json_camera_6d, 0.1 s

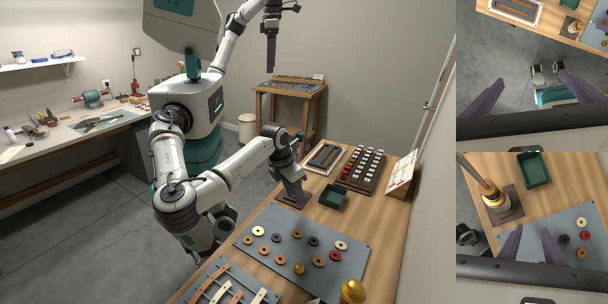R 222 145 755, 39 72 57, 39 44 -81, 42. L 174 -345 930, 5 87 49, -22 49 -85, 128. Base. Camera 604, -5 -87 -49
{"right": {"position": [0.222, 0.145, 0.755], "rotation": [0.833, -0.543, 0.107, 0.389, 0.436, -0.812], "gripper": 0.042}, "left": {"position": [0.174, -0.345, 0.930], "rotation": [0.975, 0.060, -0.214, -0.216, 0.486, -0.847], "gripper": 0.128}, "base": [0.000, 0.000, 0.000]}

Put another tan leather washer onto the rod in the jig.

{"right": {"position": [0.221, 0.176, 0.732], "rotation": [0.879, -0.478, -0.015, 0.240, 0.468, -0.851], "gripper": 0.042}, "left": {"position": [0.174, -0.345, 0.930], "rotation": [0.975, 0.060, -0.214, -0.216, 0.487, -0.846], "gripper": 0.128}, "base": [0.000, 0.000, 0.000]}
